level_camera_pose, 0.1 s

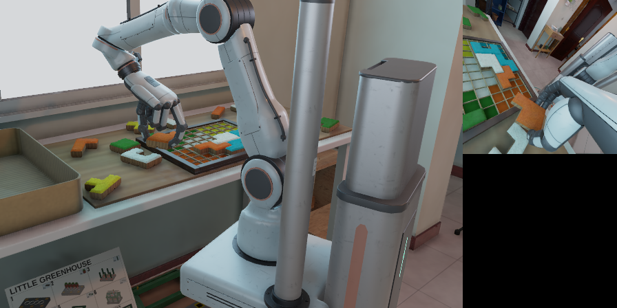R -185 465 1276, -1 100 0, 95 1 -32, 63, tips 21 24 176, 34 108 178, 9 108 177, -14 60 80, -31 60 73. Base. Camera 570, 2 37 93, 100 -4 0
R454616569499600500595501468063t500500500i500500500m500500500r500500500l500500500 B500500500

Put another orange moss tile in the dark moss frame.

R463616572500600499589500454048t501520497i499490499m500490498l501499500
